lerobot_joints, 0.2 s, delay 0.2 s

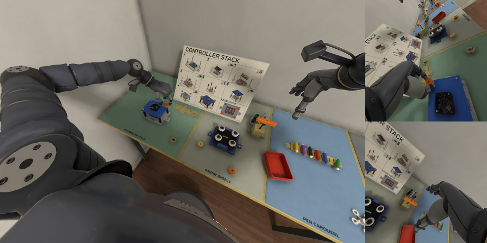R joints 84 42 -59 116 -118 102 -118, 524 -157 1093, 0 0 -100, 100 0 0, 96, tips 15 -12 123, 21 106 124, 4 106 125, -13 107 122, -28 104 102. L joints 88 75 -102 97 126 -52 -64, 493 324 897, 3 -8 -100, -36 93 -9, 5, tips 26 -33 123, 15 -62 125, 7 -45 63, -10 -42 56, -22 -42 51. Torso joints 662. Head 27 53. Camera 117 35 1365, 53 27 -80, 45 -89 0
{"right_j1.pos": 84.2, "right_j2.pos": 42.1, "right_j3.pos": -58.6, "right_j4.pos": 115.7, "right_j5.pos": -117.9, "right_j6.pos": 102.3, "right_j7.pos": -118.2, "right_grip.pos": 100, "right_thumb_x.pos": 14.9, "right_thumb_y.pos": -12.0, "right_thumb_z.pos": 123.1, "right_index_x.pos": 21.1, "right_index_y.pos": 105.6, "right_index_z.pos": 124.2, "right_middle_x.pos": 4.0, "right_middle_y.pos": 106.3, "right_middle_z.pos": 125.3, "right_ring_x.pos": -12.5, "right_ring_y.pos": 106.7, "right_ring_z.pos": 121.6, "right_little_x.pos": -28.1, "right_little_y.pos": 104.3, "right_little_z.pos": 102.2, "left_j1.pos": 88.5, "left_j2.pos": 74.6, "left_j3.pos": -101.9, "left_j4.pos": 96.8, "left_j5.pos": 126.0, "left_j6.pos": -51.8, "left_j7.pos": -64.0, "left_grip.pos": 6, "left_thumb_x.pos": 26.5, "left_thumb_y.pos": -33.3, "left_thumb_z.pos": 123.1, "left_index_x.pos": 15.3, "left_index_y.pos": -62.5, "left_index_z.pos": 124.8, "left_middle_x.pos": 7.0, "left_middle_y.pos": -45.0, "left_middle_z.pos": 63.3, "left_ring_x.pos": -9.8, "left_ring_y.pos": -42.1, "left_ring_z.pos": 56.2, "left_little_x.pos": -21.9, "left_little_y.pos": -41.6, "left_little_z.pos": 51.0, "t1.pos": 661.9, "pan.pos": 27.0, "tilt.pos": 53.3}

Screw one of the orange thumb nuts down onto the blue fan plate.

{"right_j1.pos": 85.3, "right_j2.pos": 42.1, "right_j3.pos": -58.8, "right_j4.pos": 115.3, "right_j5.pos": -117.1, "right_j6.pos": 102.4, "right_j7.pos": -118.2, "right_grip.pos": 100, "right_thumb_x.pos": 14.9, "right_thumb_y.pos": -12.0, "right_thumb_z.pos": 123.1, "right_index_x.pos": 21.1, "right_index_y.pos": 105.6, "right_index_z.pos": 124.3, "right_middle_x.pos": 3.9, "right_middle_y.pos": 106.3, "right_middle_z.pos": 125.3, "right_ring_x.pos": -12.6, "right_ring_y.pos": 106.7, "right_ring_z.pos": 121.6, "right_little_x.pos": -28.2, "right_little_y.pos": 104.3, "right_little_z.pos": 102.2, "left_j1.pos": 93.7, "left_j2.pos": 74.9, "left_j3.pos": -107.1, "left_j4.pos": 97.7, "left_j5.pos": 126.7, "left_j6.pos": -50.4, "left_j7.pos": -62.5, "left_grip.pos": 0, "left_thumb_x.pos": 26.6, "left_thumb_y.pos": -32.2, "left_thumb_z.pos": 123.1, "left_index_x.pos": 15.3, "left_index_y.pos": -63.4, "left_index_z.pos": 124.8, "left_middle_x.pos": 6.9, "left_middle_y.pos": -45.0, "left_middle_z.pos": 63.2, "left_ring_x.pos": -9.8, "left_ring_y.pos": -41.9, "left_ring_z.pos": 55.8, "left_little_x.pos": -21.5, "left_little_y.pos": -41.2, "left_little_z.pos": 51.4, "t1.pos": 656.3, "pan.pos": 26.9, "tilt.pos": 53.3}
